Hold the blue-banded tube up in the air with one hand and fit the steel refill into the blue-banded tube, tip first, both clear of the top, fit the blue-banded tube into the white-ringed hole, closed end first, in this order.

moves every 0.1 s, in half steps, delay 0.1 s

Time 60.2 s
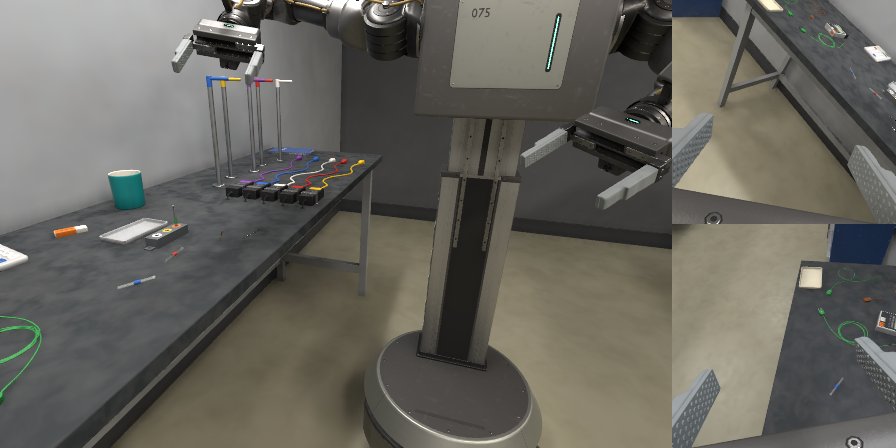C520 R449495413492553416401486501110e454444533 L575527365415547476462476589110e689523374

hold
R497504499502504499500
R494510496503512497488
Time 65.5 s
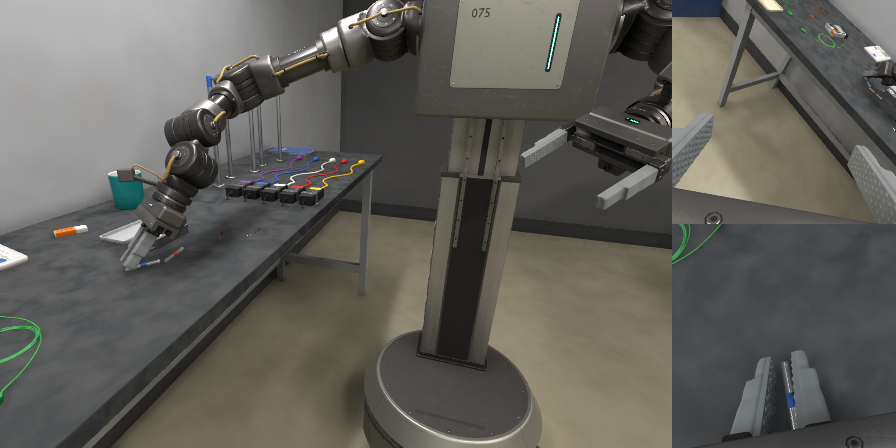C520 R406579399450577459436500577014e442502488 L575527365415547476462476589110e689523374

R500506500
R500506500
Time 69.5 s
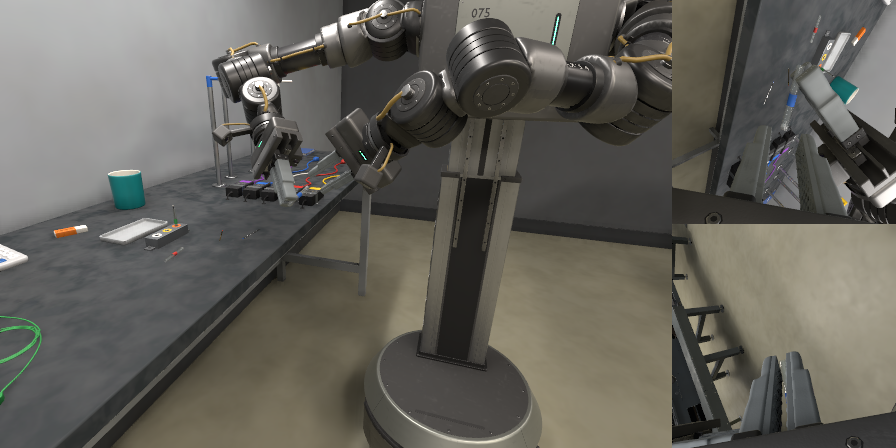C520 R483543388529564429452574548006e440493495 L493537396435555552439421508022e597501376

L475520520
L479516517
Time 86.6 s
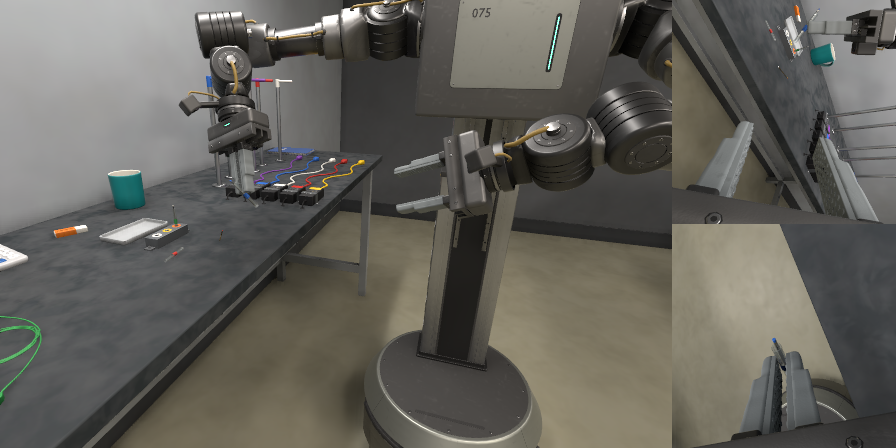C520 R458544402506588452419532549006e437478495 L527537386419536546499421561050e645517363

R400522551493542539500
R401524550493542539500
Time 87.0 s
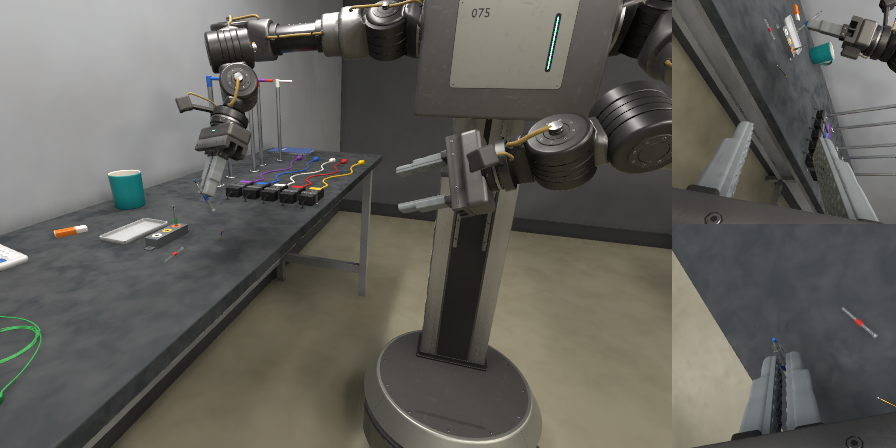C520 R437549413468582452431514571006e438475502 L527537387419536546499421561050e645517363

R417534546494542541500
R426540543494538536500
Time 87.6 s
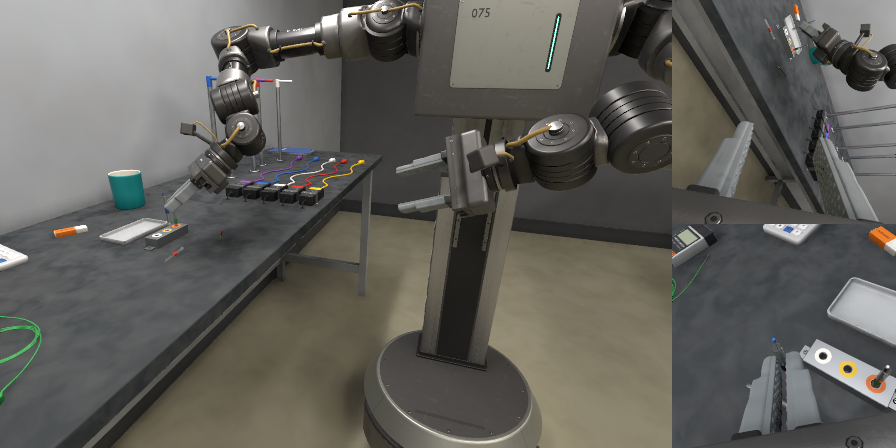C520 R415561425429562468459501591006e439482502 L527537386419536546499420561050e645517363

hold
hold
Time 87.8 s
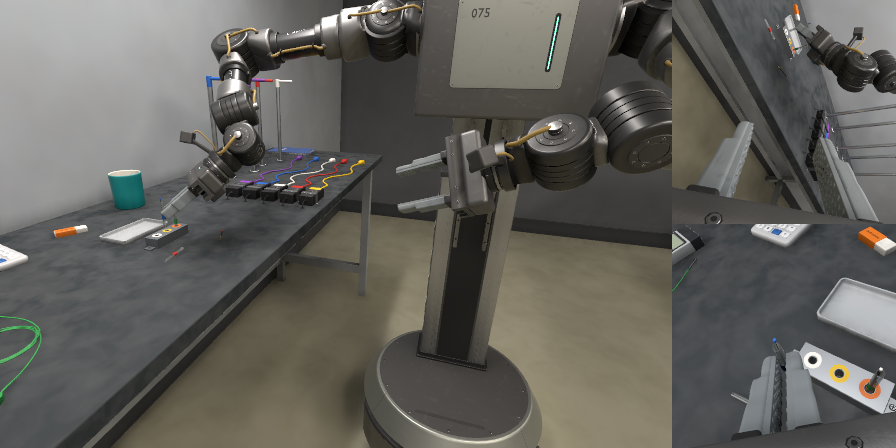C520 R414563426428561468460500592006e439483502 L527537387419536546499421561050e645517363

R502500499
hold
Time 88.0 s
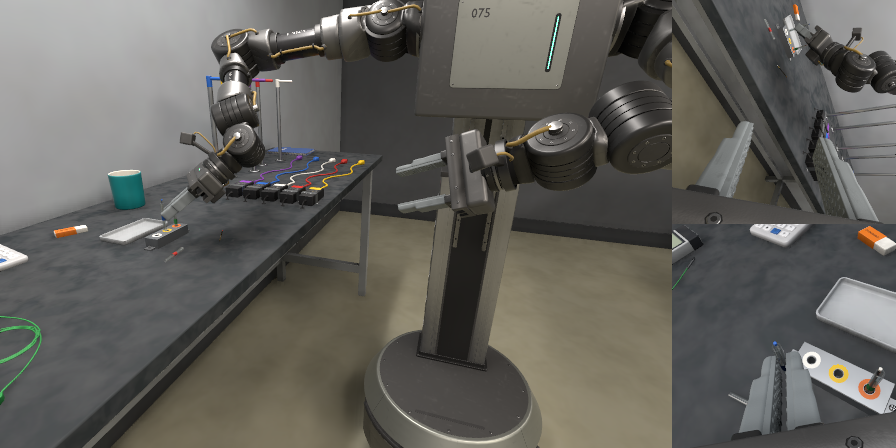C520 R414563426428561468460500592006e439483502 L527537386419536546499420561050e645517363

R498500501
R491504505
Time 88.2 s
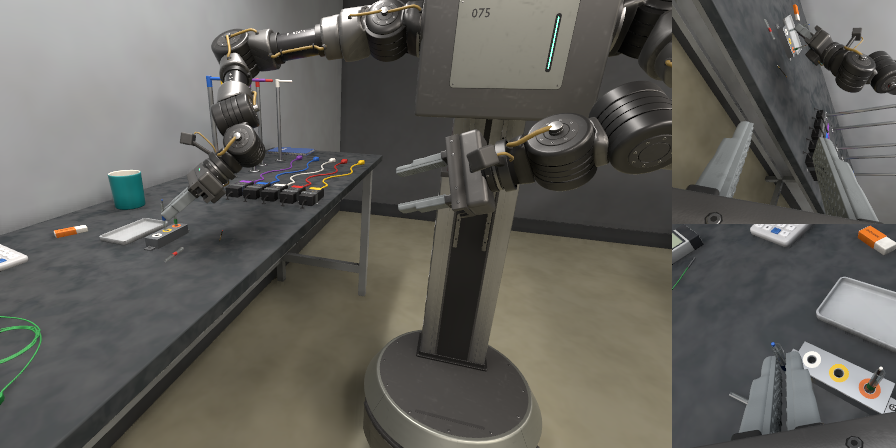C520 R414564425428561468460500592006e439483502 L527537386419536546499420561050e645517363

R483506511
R471510515
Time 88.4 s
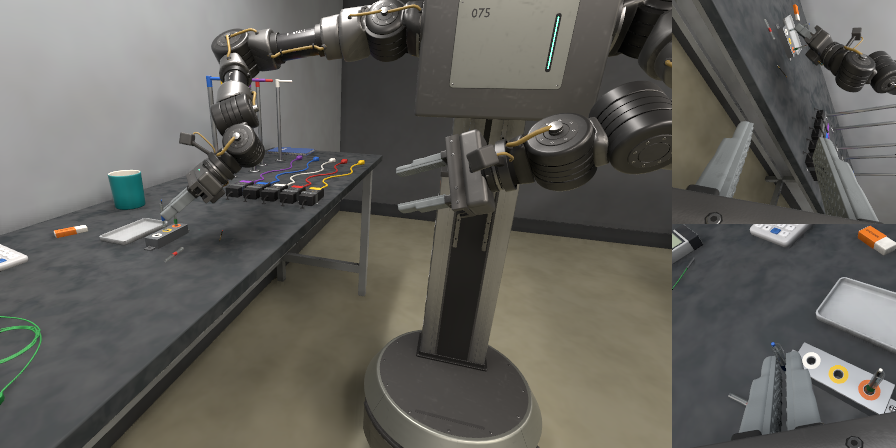C520 R413564426428561468460500592006e439482502 L527537386419536546499420561050e645517363

R468512516
R475512512
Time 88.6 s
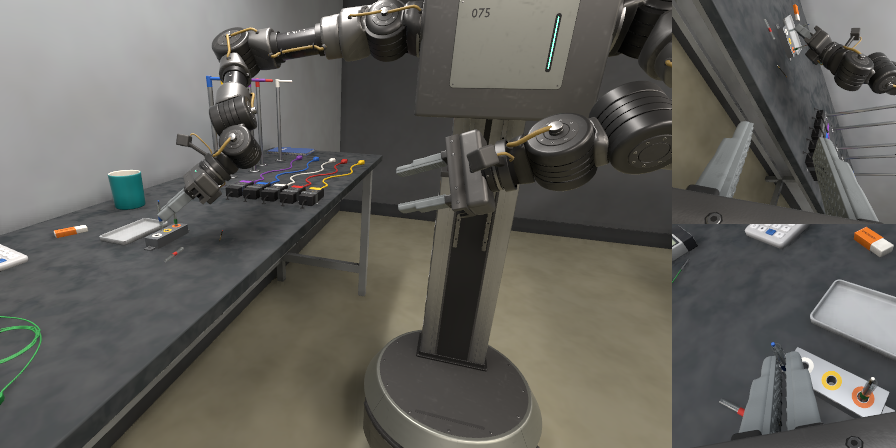C520 R409565428428561468460500592006e439481504 L527537386419536546499420561050e645517363

R488508507
hold
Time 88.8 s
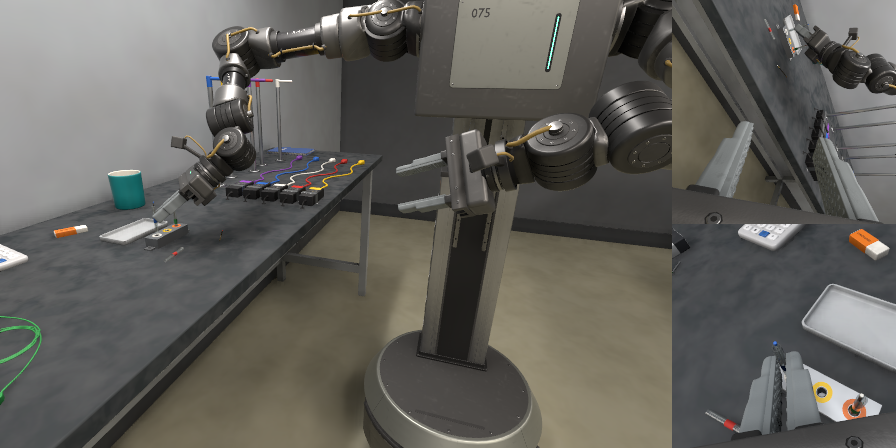C520 R407566429428561468460500592006e439481504 L527537387419536546499420561050e645517363

hold
R500500500
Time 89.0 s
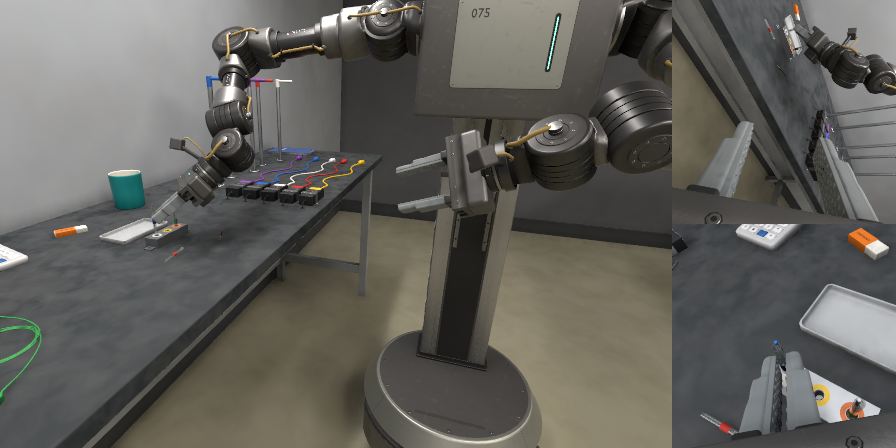C520 R407567429428561468460500592006e439481504 L527537386419536546499420561050e645517363

hold
hold
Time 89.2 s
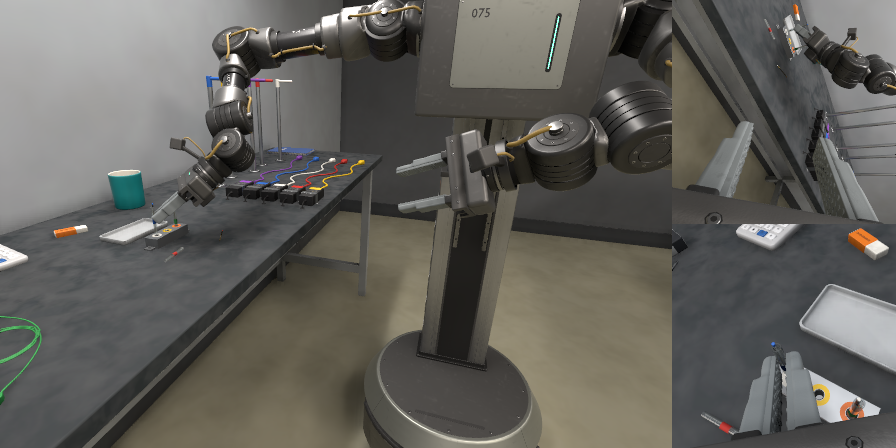C520 R407567429428561468460500592006e439481504 L527537386419536546499420561050e645517363

hold
R502504499
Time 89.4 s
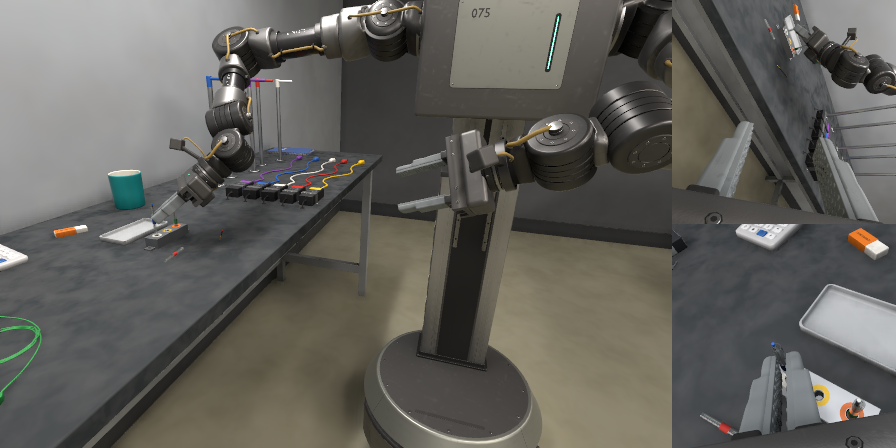C520 R407567429428561468460500592006e439481504 L527537386419536546499420561050e645517363

R502508499
R500510500
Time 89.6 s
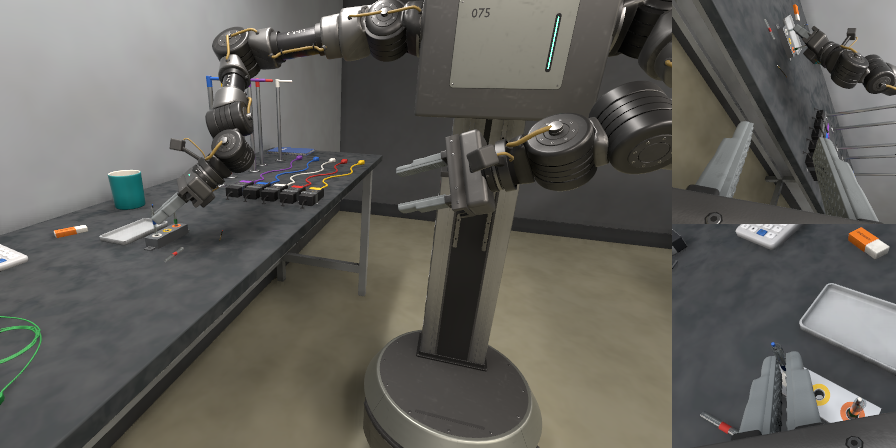C520 R407568429428561468460500592006e439482504 L527537386419536546499420561050e645517363

R500510500
R500512500
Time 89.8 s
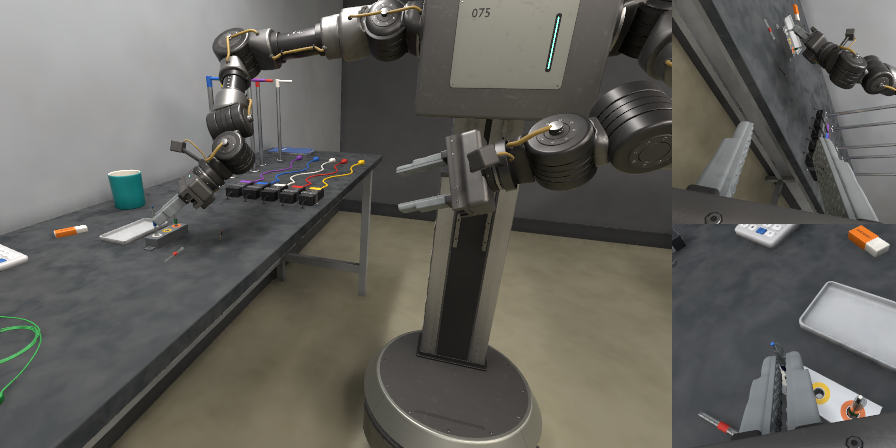C520 R407569429428561468460500592006e439483503 L527537387419536546499421561050e645517363

R500512500
R500510500
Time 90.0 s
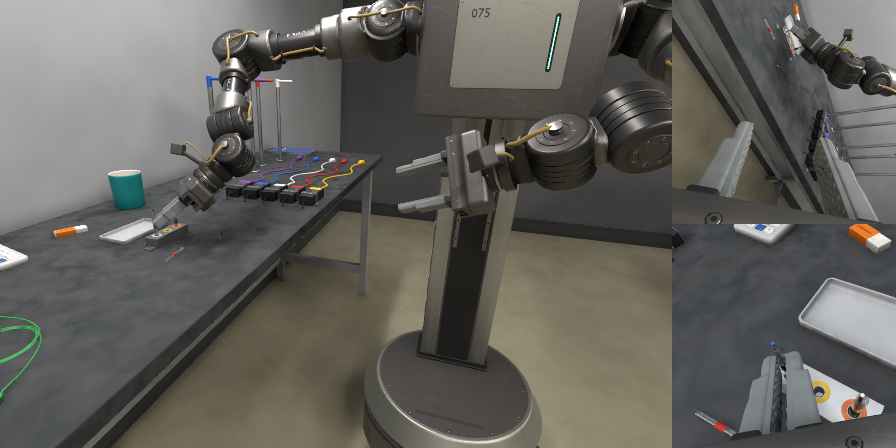C520 R407570429428561468460500592006e439483503 L527537386419536546499420561050e645517363

R500510500
R500510500
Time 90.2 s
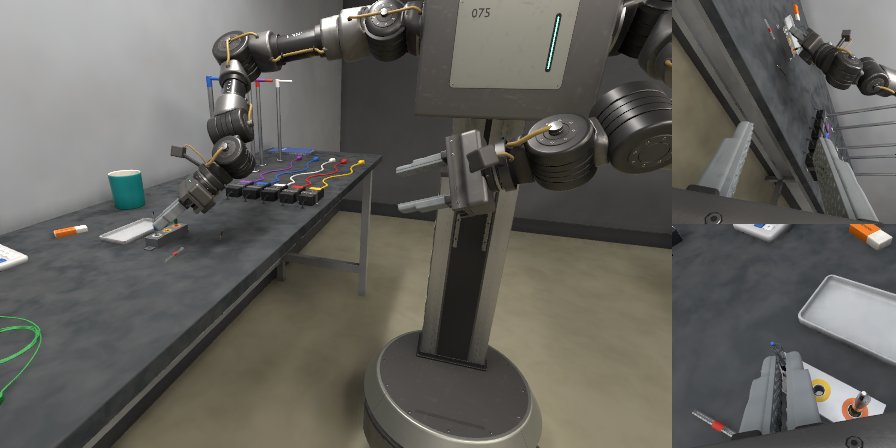C520 R407571429428561468460500592006e439484503 L527537386419536546499420561050e645517363

R500510500
R500508500
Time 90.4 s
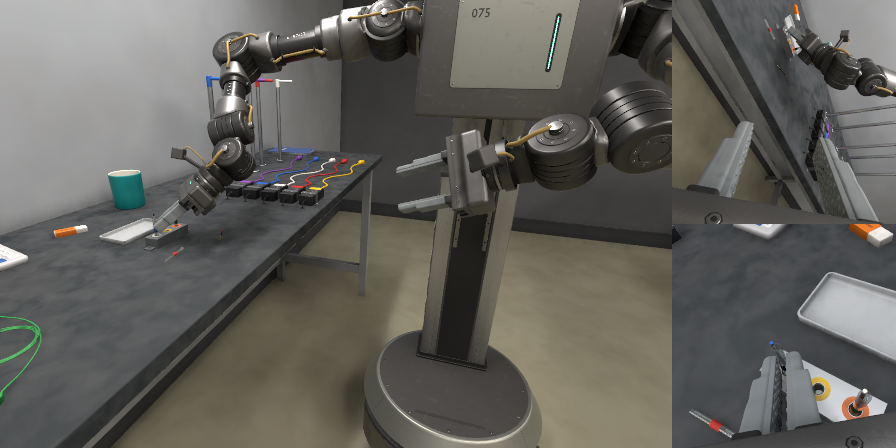C520 R407572429428561468460500592006e440485503 L527537386419536546499420561050e645517363

hold
hold
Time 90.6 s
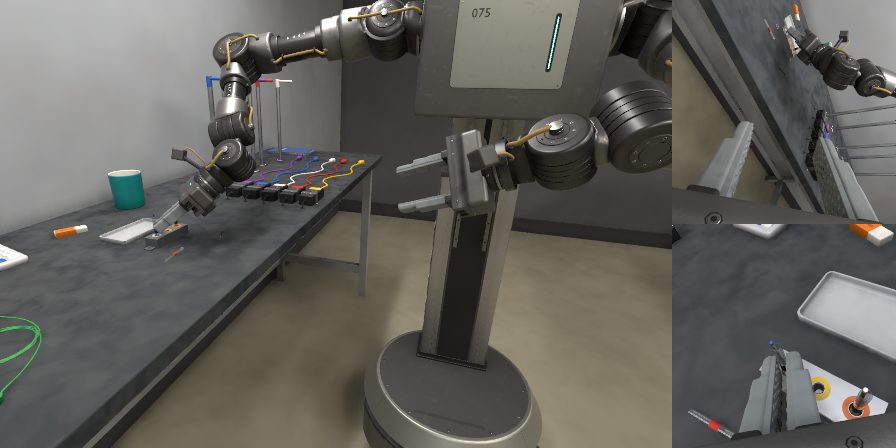C520 R407572429427561468460500592006e440485502 L527537387419536546499421561050e645517363

hold
R500506500500500500512
hold
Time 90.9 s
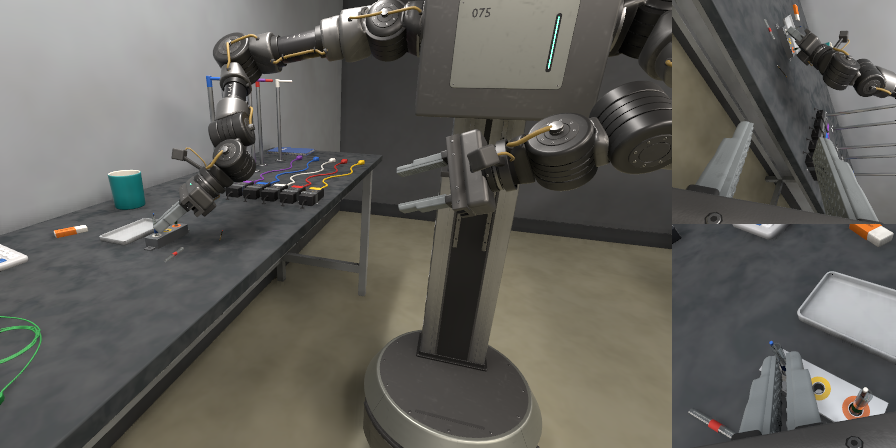C520 R407572429427561468460500592006e440485502 L527537387419536546499420561050e645517363

hold
hold
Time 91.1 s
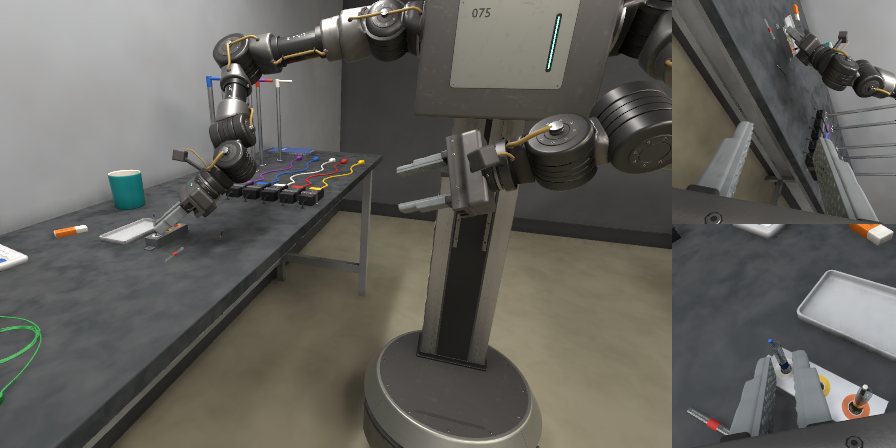C520 R407573429427561468460500592018e440486502 L527537386419536546499420561050e645517363

R505494502
R513486506
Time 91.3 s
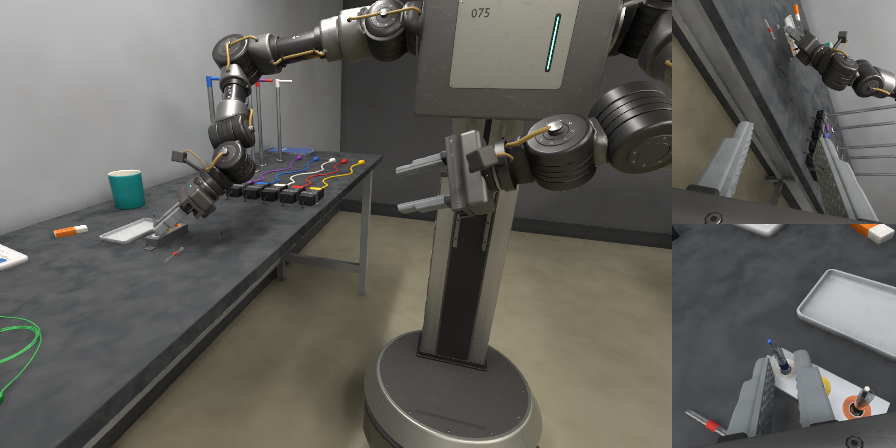C520 R407573429427561468460500592018e440485502 L527537386419536546499420561050e645517363

R523470510500500500504
R538446516
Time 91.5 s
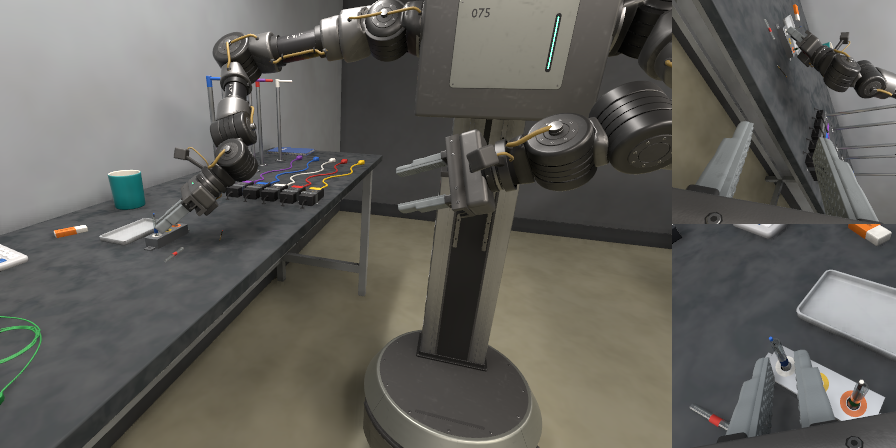C520 R409570430427561468460500592022e440483504 L527537386419536546499420561050e645517363

R546428519500500500538
R546422519
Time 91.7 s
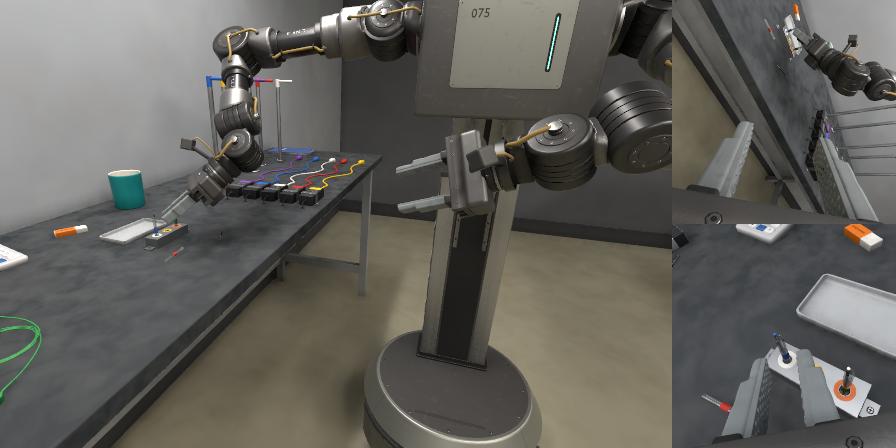C520 R414563432428561468460500592036e439478506 L527537386419536546499420561050e645517363

R541424517
R531436514
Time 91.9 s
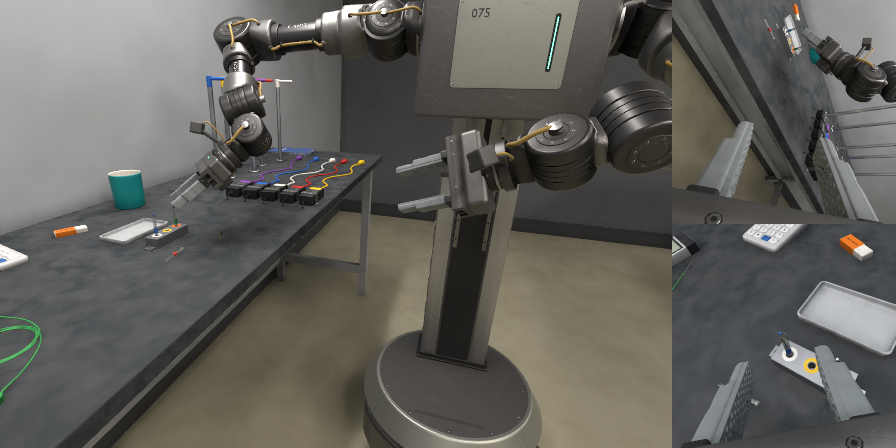C520 R419555434428561468460500591060e439473508 L527537387419536546499420561050e645517363

R521450509
R509470507
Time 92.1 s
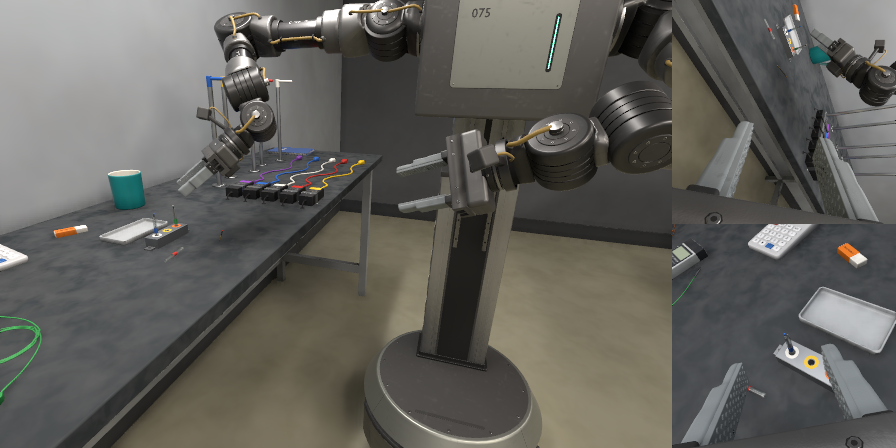C520 R421549435428561468459500591060e439472508 L527537386419536546499420561050e645517363

hold
hold
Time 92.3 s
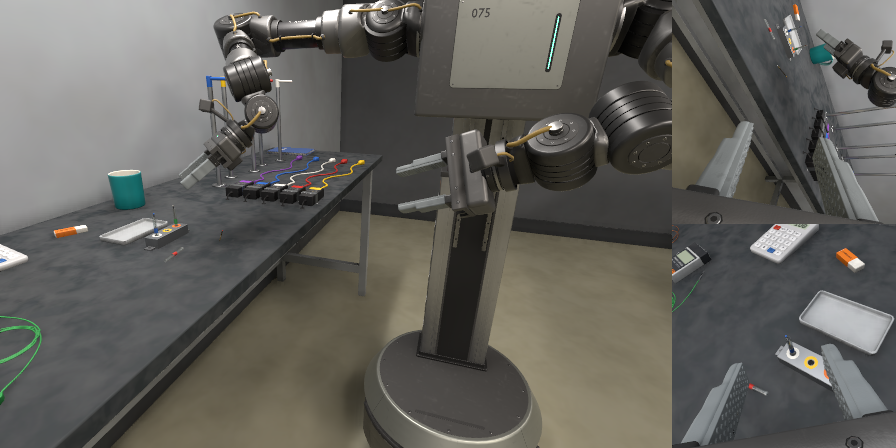C520 R422548435428561468460500591060e439472507 L527537386419536546499420561050e645517363

hold
hold
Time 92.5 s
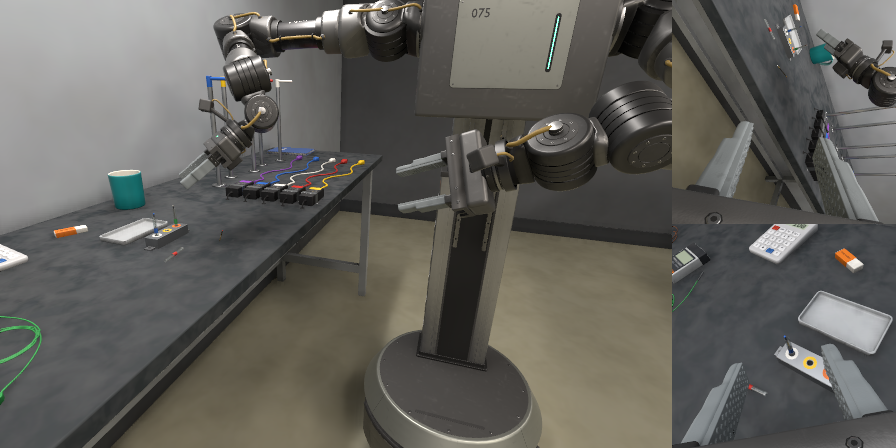C520 R421548435428561468460500592060e439472507 L527537387419536546499420561050e645517363

hold
hold
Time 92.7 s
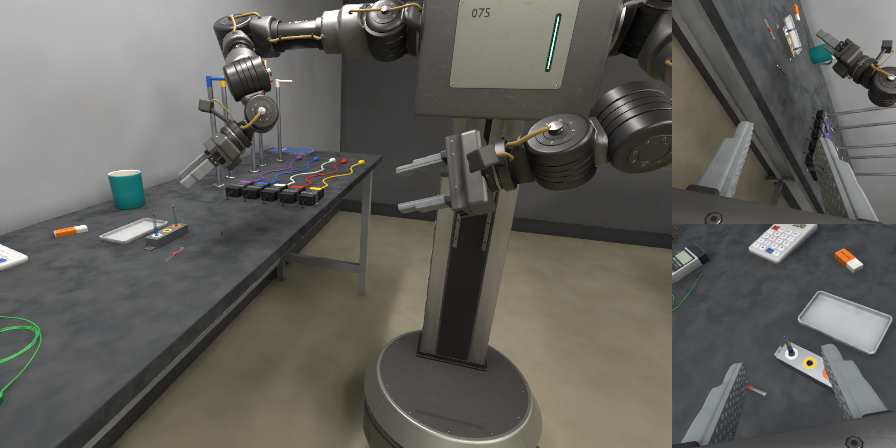C520 R421548435427561468460500592060e439473507 L527537386419536546499420561050e645517363

hold
hold
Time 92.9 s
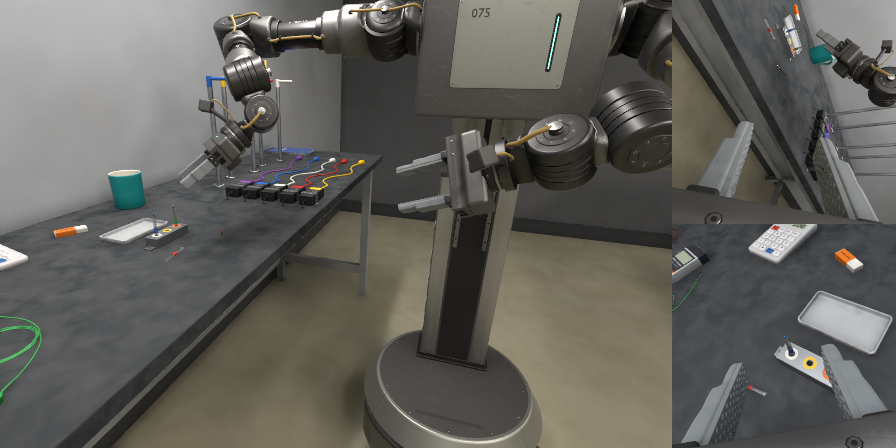C520 R421548435427561468460500592060e439473507 L527537386419536546499420561050e645517363

hold
hold
